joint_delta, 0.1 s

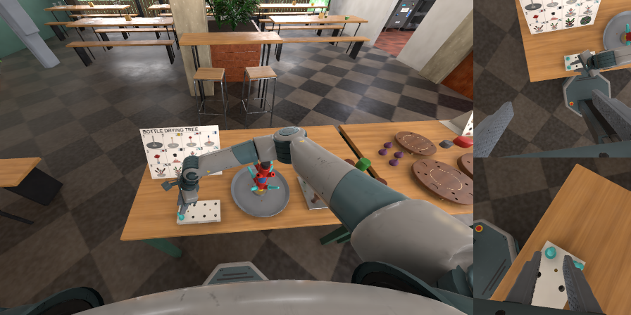R joints 70 -1 -105 90 -103 54 -20, 427 224 131, -15 38 -91, 92 38 0, 36. L joints -9 138 32 102 140 -94 32, 447 359 723, 0 0 -100, 0 -100 0, 128. Torso joints 879. Base. Camera 132 -2 819, 64 -5 -77, -7 -100 0

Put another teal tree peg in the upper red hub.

R498498499497498498499500
